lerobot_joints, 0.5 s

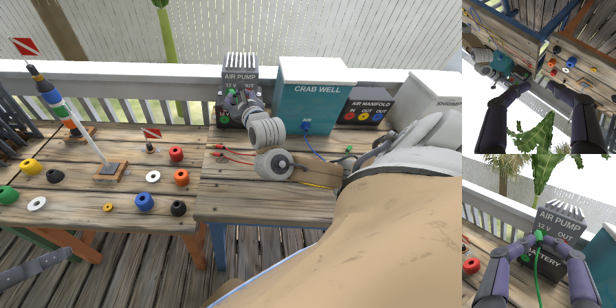R joints 9 38 -32 125 67 -50 75, 487 -439 1029, 89 -42 -17, -38 -90 23, 9, tips 0 -12 145, 0 13 146. L joints 81 54 -67 144 -55 -8 65, 314 82 1056, 26 -73 -63, 48 66 -57, 27, tips 0 22 146, 0 -21 146. Torso joints 511. Base. Head -42 48. Camera 78 -53 1379, 50 -45 -74, -67 -74 0
{"right_j1.pos": 8.7, "right_j2.pos": 37.9, "right_j3.pos": -32.3, "right_j4.pos": 125.4, "right_j5.pos": 67.3, "right_j6.pos": -50.0, "right_j7.pos": 74.7, "right_grip.pos": 7, "right_thumb_x.pos": 0.0, "right_thumb_y.pos": -12.5, "right_thumb_z.pos": 145.2, "right_index_x.pos": 0.0, "right_index_y.pos": 13.0, "right_index_z.pos": 145.8, "left_j1.pos": 80.9, "left_j2.pos": 53.6, "left_j3.pos": -67.0, "left_j4.pos": 144.3, "left_j5.pos": -55.2, "left_j6.pos": -8.2, "left_j7.pos": 65.3, "left_grip.pos": 21, "left_thumb_x.pos": 0.0, "left_thumb_y.pos": 21.9, "left_thumb_z.pos": 146.0, "left_index_x.pos": 0.0, "left_index_y.pos": -21.5, "left_index_z.pos": 146.4, "t1.pos": 510.9, "forward.pos": 0.0, "left.pos": 0.0, "turn_left.pos": 0.0, "pan.pos": -42.1, "tilt.pos": 47.9}

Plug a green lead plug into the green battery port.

{"right_j1.pos": 6.8, "right_j2.pos": 22.8, "right_j3.pos": -31.8, "right_j4.pos": 114.5, "right_j5.pos": 69.3, "right_j6.pos": -37.3, "right_j7.pos": 87.3, "right_grip.pos": 0, "right_thumb_x.pos": 0.0, "right_thumb_y.pos": 1.3, "right_thumb_z.pos": 139.1, "right_index_x.pos": 0.0, "right_index_y.pos": -4.3, "right_index_z.pos": 138.6, "left_j1.pos": 81.0, "left_j2.pos": 53.6, "left_j3.pos": -67.0, "left_j4.pos": 144.3, "left_j5.pos": -55.2, "left_j6.pos": -8.2, "left_j7.pos": 65.3, "left_grip.pos": 22, "left_thumb_x.pos": 0.0, "left_thumb_y.pos": 22.2, "left_thumb_z.pos": 145.6, "left_index_x.pos": 0.0, "left_index_y.pos": -21.8, "left_index_z.pos": 146.4, "t1.pos": 510.8, "forward.pos": 0.2, "left.pos": 0.1, "turn_left.pos": 0.0, "pan.pos": -42.1, "tilt.pos": 47.9}
